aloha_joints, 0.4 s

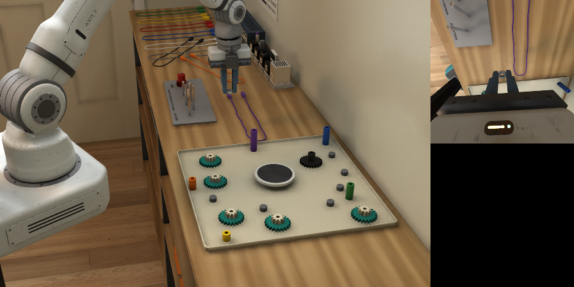R joints -5 40 92 0 47 125, 646 52 135, 1 0 -100, 87 -49 1, 17. Torso joints 580. Base. Camera -367 -1116 837, 55 67 -49, 77 -64 -1
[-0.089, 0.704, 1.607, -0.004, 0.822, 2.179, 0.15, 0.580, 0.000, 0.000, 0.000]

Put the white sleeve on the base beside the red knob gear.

[-0.250, 0.796, 1.426, 0.004, 0.908, 2.343, 0.08, 0.580, 0.000, 0.000, 0.000]
